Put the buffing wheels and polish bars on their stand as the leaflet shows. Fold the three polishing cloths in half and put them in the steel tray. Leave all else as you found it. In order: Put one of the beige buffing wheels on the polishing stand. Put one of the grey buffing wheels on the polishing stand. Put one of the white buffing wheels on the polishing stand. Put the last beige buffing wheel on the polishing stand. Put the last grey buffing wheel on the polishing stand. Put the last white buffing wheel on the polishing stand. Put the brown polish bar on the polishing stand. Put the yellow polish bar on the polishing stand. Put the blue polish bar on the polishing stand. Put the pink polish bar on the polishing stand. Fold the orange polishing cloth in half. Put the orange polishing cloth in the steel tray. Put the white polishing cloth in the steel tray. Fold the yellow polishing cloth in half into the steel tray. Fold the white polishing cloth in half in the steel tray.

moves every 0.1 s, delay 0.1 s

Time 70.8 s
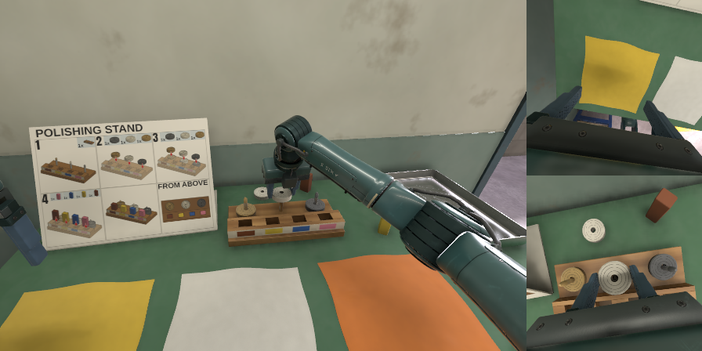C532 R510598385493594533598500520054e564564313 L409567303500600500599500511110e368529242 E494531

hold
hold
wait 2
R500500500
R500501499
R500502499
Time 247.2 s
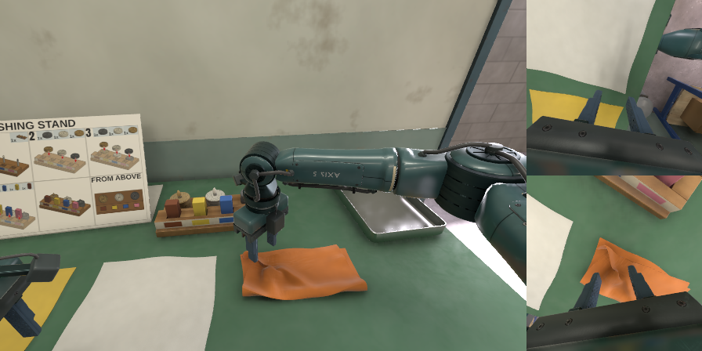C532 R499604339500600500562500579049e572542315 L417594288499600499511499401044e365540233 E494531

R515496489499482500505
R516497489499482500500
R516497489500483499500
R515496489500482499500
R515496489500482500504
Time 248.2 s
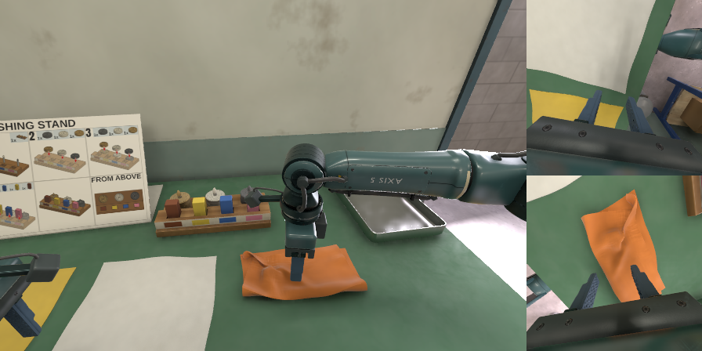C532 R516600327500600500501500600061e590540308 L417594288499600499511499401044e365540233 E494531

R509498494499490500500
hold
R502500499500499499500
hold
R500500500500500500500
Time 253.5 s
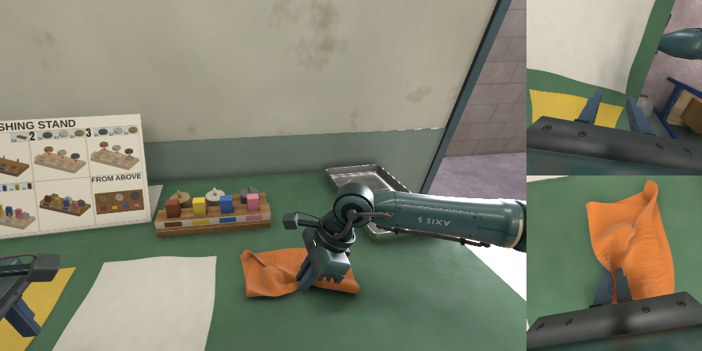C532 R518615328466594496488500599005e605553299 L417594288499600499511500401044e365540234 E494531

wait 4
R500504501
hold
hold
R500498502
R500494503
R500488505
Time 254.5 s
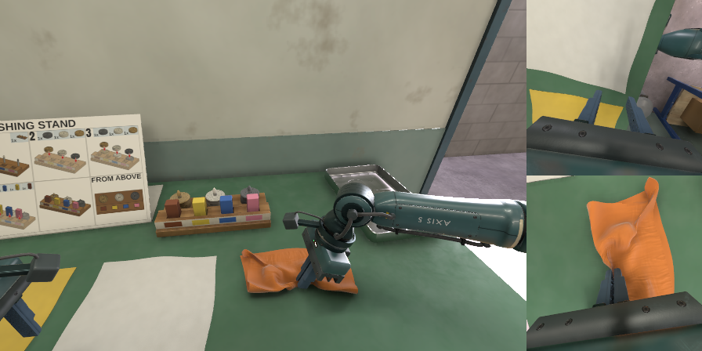C532 R518614328465594496488500599003e605553299 L417594288499600499511499401044e365540233 E494531

R500483504500500499500
R500480505
R500479506
R500480507
R499481508
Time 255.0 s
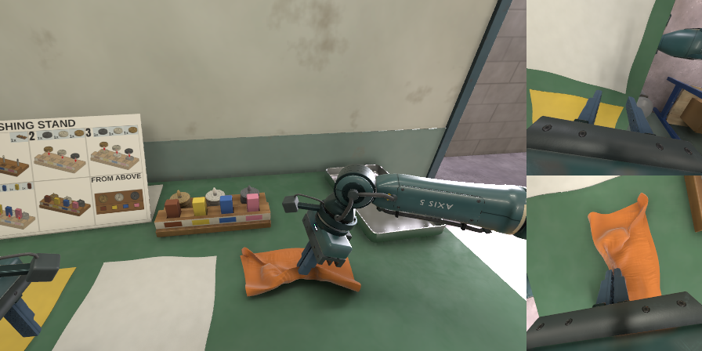C532 R518605331466594496488500599003e604549300 L417594288499600499511499401044e365540233 E494531

R499482510
R499483512
R499483511
R499482511500501500500
R499482511
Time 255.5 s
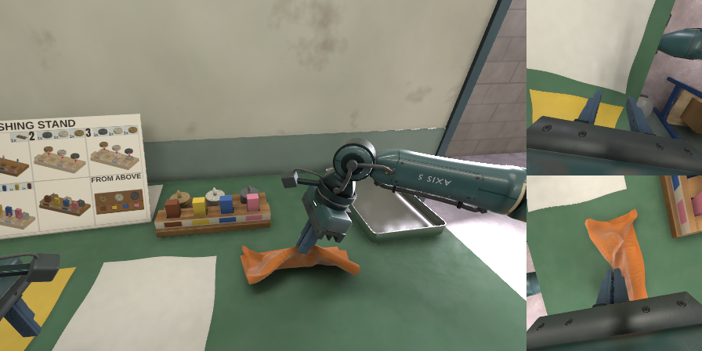C532 R518596336466594496488500599003e601545302 L417594288499600499511499401044e365540233 E494531

R499482510
R499481509
R499480508
R500481508
R500482507
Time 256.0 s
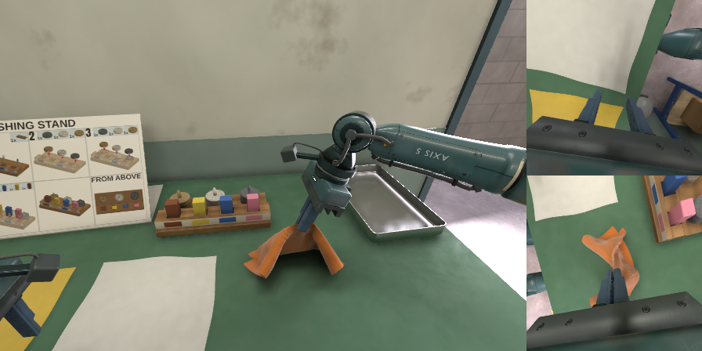C532 R517586341466594496489500599003e599541303 L417594288499600499511499401044e365540233 E494531

R500484506
R500489504
R500495502
R500498501
hold
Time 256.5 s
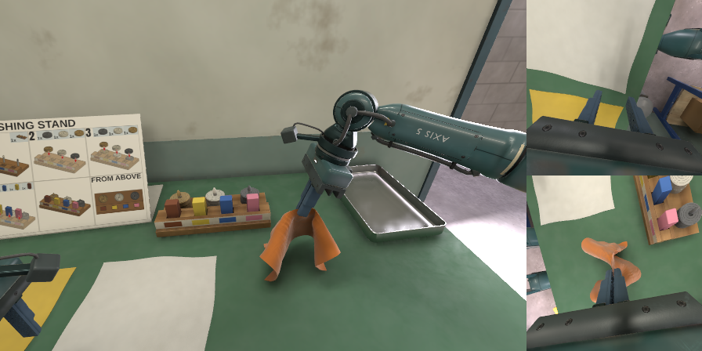C532 R517580344466594496489500599003e597539304 L417594288499600499511499401044e365540233 E494531

hold
hold
hold
hold
hold
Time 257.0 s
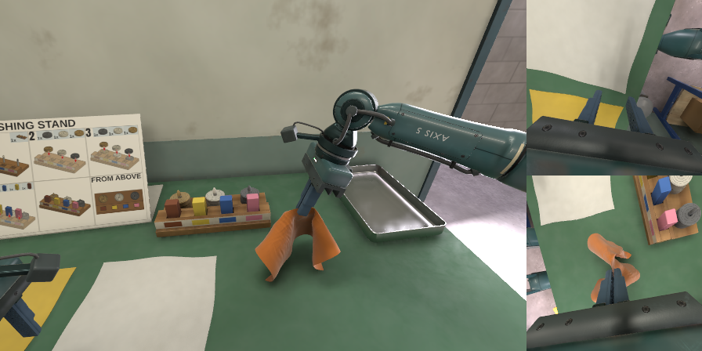C532 R517580344466594496489500599003e597539304 L417594288499600499511499401044e365540233 E494531

hold
hold
hold
hold
hold
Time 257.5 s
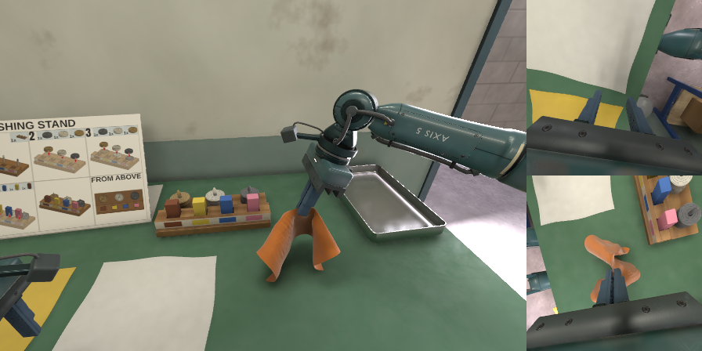C532 R517580344466594496489500599003e597539304 L417594288499600499511499401044e365540233 E494531

hold
hold
hold
hold
hold
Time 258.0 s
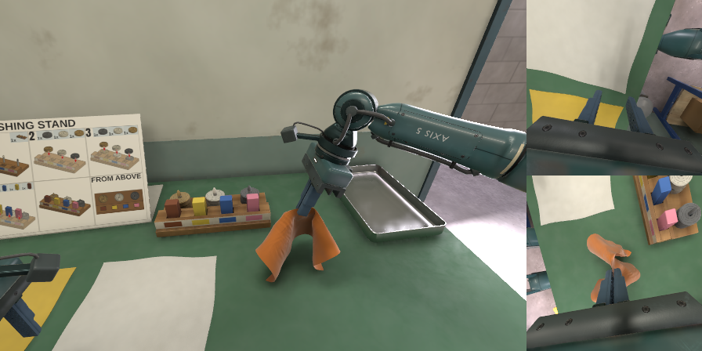C532 R517580344466594496489500599003e597539304 L417594288499600499511499401044e365540233 E494531

R500500495e501496499
R500501490
R502501484
R502501480
R502502477
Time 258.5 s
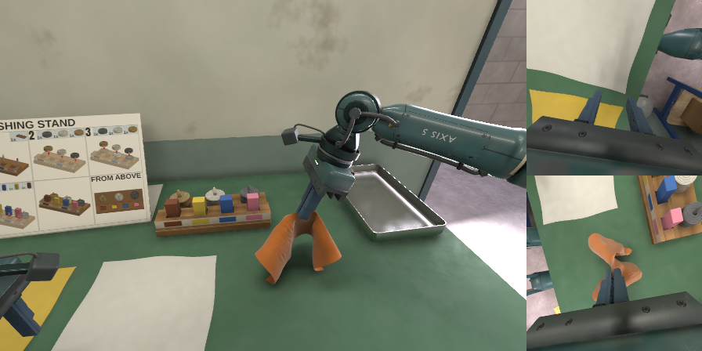C532 R518580339466594496489500599003e601538302 L417593288499600499511499401044e365540233 E494531

R502503478
R502504478
R502506479
R502509479
R502511480
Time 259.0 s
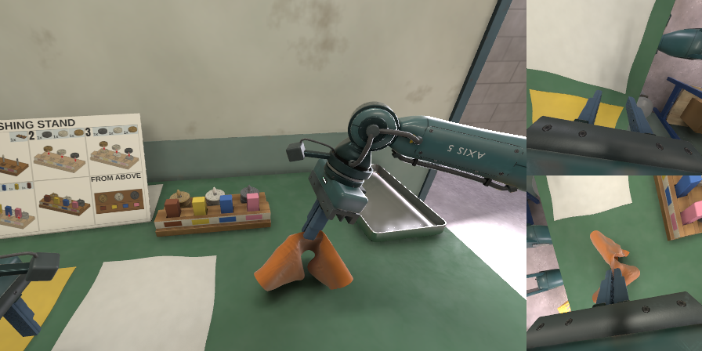C532 R519582327466594497489500599003e606540298 L417593288499600499511499401044e365540233 E494531

R502512480
R502512481499499500500
R502513482
R502515483
R502516485
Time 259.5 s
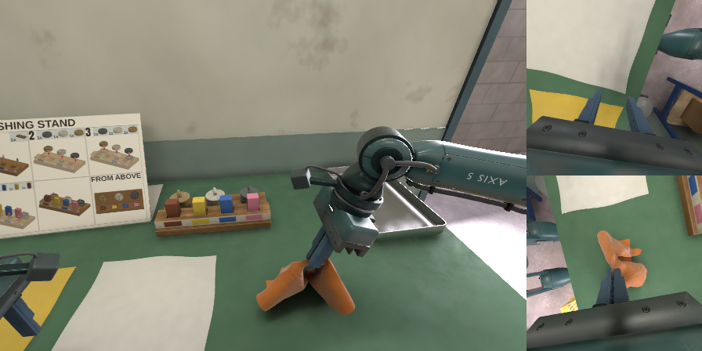C532 R520589317466594496488500599003e610543295 L417593288499600499511499401044e365540233 E494531

R502517485
R502518485e507502494
R501518486e505503495
R501518488
R501520489500500500500
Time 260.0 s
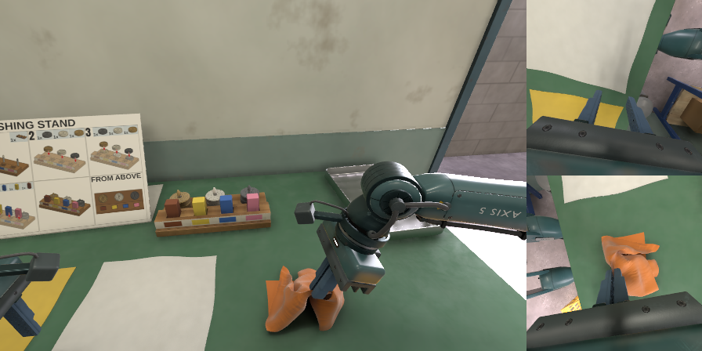C532 R521598309466594495488501599003e612546292 L417594288499600499511499401044e365540233 E494531

R501521490
R501521491
R501521492
R502521493
R501517494
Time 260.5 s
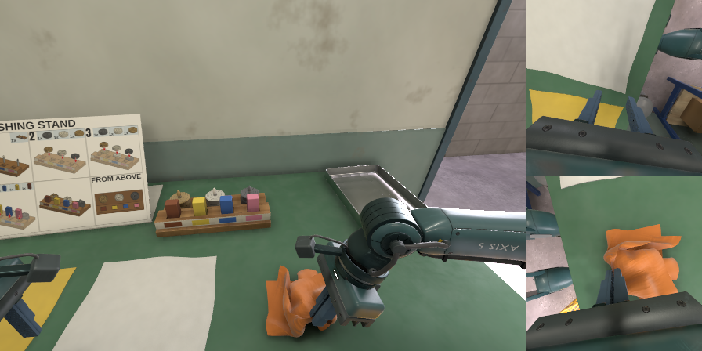C532 R522609304466594495488501599003e613551290 L417594288499600499511499401044e365540233 E494531

R500512495
R500507497
hold
hold
hold
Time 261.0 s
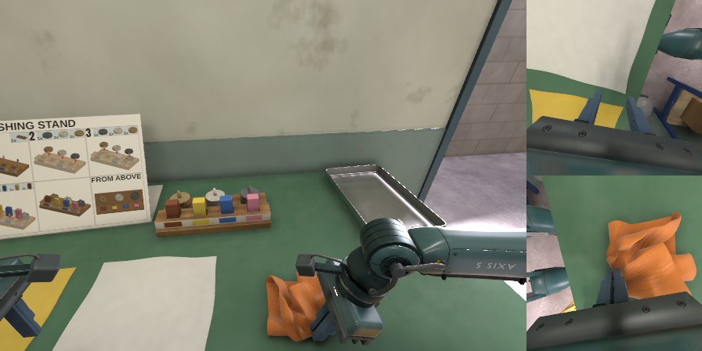C532 R522614303466594496488501599003e614553290 L417594288499600499511499401044e365540233 E494531

hold
R500500500500500500515
hold
hold
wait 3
R500496501501500500503 L503500501
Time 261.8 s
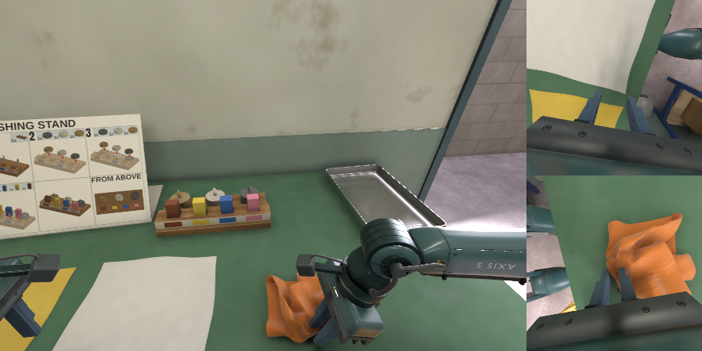C532 R522614303466594495488501599017e614553290 L417594288499600499511499401044e365540233 E494531

R501489501 L508500501
R502479502501501500514 L516500502
R503468503 L523500504
R503468506500496500507 L526500505501500500500
R503478509499489500500 L527500505
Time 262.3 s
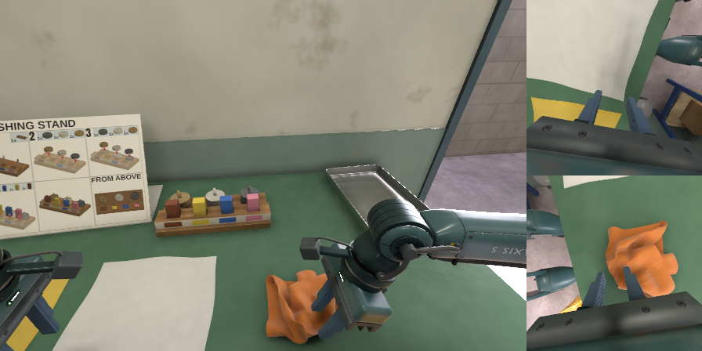C532 R523602304466594496487499599036e615548289 L426594289499600500511500401044e367538243 E494531

R502489511499485500500e497492505 L528500505
R502495512500484500500 L528500506e511490531
R502496512500483500505 L528500506500500498500
R502496512500482500500 L528500506500500497500
R503497512500482500500 L528501506501500496500
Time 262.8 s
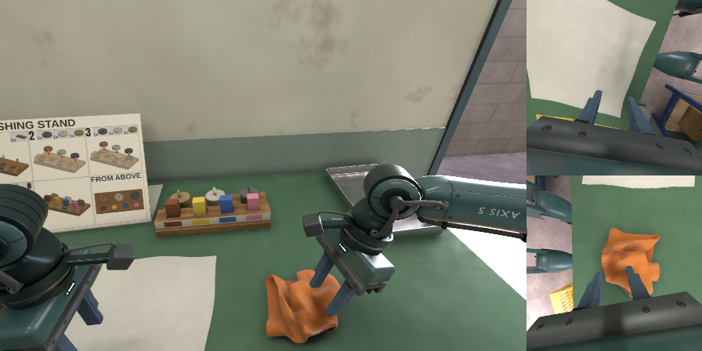C532 R524598310469594486458499591041e612545293 L441594292501600500511500401044e372533259 E494531

R502496513500483500500 L528501506501500496500
R502496513500483500505 L528501506501499495500
R503496513500483500500 L528502507500500495500
R503497512500483500503 L528501507500500496500
R503497512500483499500 L528501507501500496500
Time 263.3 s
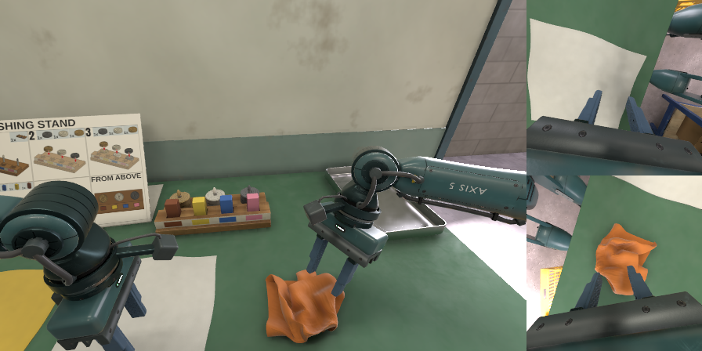C532 R525596317474594477432499573049e607545297 L456594296509600501511500401044e380533271 E494531

R502497512500483499500 L528501506501500496500e514497519
R500499513500483500500 L528501506501500495500e516496518
R498502512500483500503 L528501507501500496500e517499519
R497503511500483500500 L528502506500500496500e519502519
R496503511500483500500 L528503506500500497500
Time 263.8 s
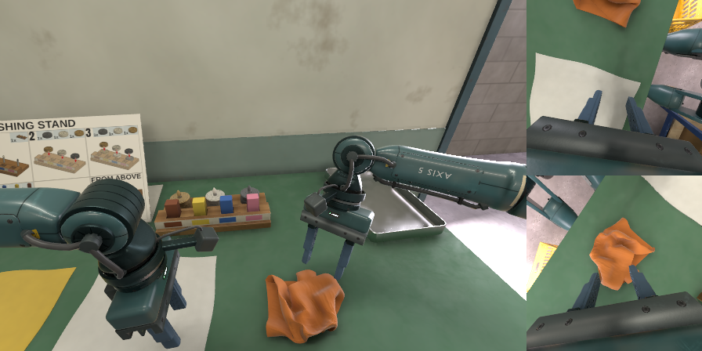C532 R525596324483594471413499549052e600546303 L471595299516599502511500401044e389532281 E494531

R496504511500483500500 L527504505
R496504511500483500500 L527504505
R496504512500483500500 L527504506
R497504512500483499503 L527505506
R497504512500484499500 L527505505
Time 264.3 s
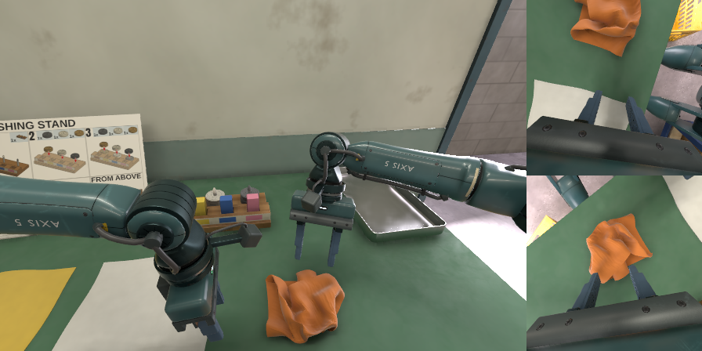C532 R523598330493594466402500519053e590547308 L485597302517599502511500401044e401533291 E494531

R497503512500483500503 L527505505
R497503511500483500500 L526505505
R497503510500485500500 L524505504
R497503508500489500500 L518503503
R498502505500492500500 L512502502
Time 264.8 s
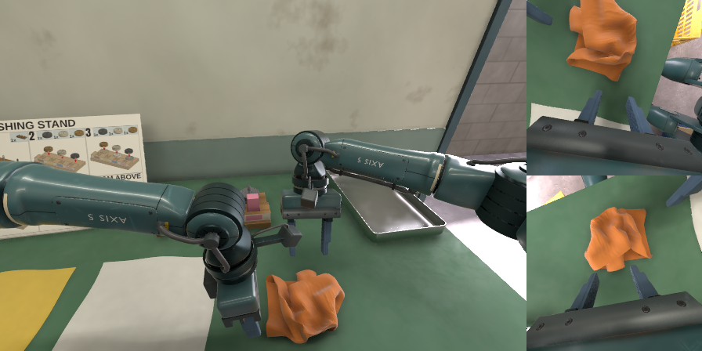C532 R521600335502594465400499492056e582547312 L498600304517599502511500401044e414535298 E494531

hold
R500500501
hold
hold
R502499499501504500500 L501501501
R505498497501508500500 L501502501
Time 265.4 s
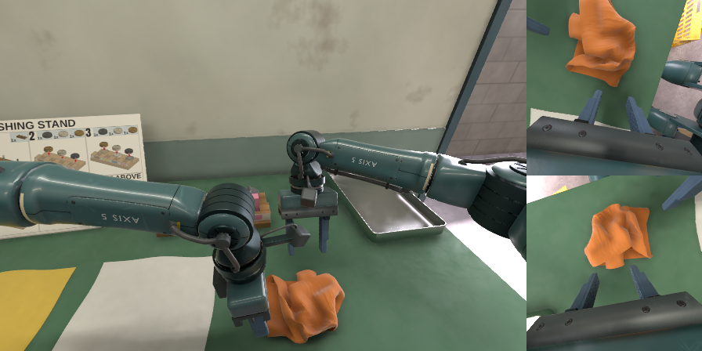C532 R521600336503594466401500489056e582547312 L499600304517598502511500401044e415535299 E494531

R509497496501513500500 L502504501
R511497495501516500500 L503505501
R512497494501518500500 L503505501
R512496494500518500500 L503505502e502498501
R512496495500518500500 L503505502e502498501
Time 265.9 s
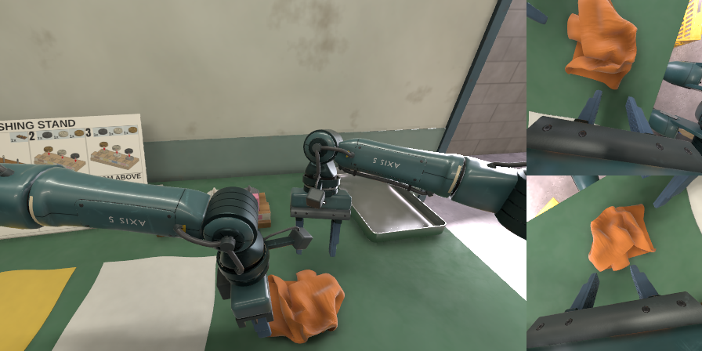C532 R526598333495595468401500516056e592547307 L500602305517598502511500401044e416536299 E494531

R512496495501518500497 L503505501e502500501
R512496495501518499500e519494487 L503505501e502502501
R512496495501517499500 L503505502e502503501
R512496495501517500500 L503505502e504504502
R512497495501518500500 L503505501
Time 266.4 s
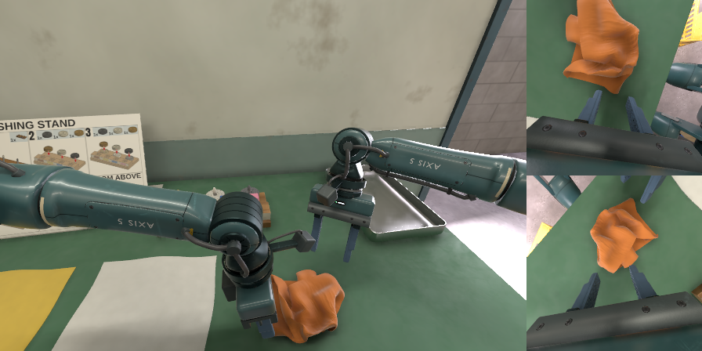C532 R533596331486595472411500546053e602544301 L502605306517598502511500401044e418537300 E494531

R511497494501518500500 L503505501
R509499492500517499500 L502506501501500500503
R507498491500517499500 L502505501
R506499490501518499500 L502505500
R506500489501518499500 L502506501
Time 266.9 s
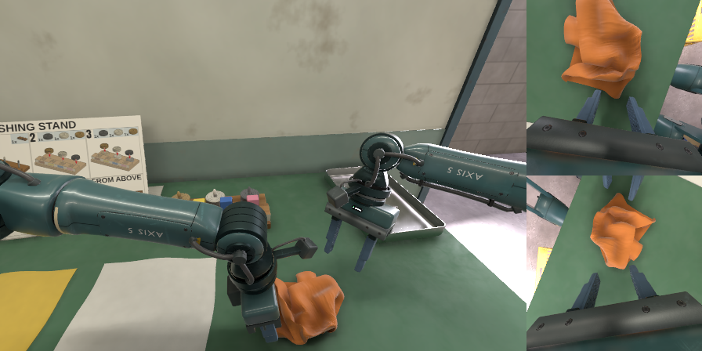C532 R538596327479596479431500572053e611545293 L503609306517598503511501401047e420540301 E494531

R506500489500517499500 L502506501
R506500488500517499500 L501506501
R506500488501518499497 L501505501
R506500489501518499497 L501505501
R506500489501518499500 L501506500
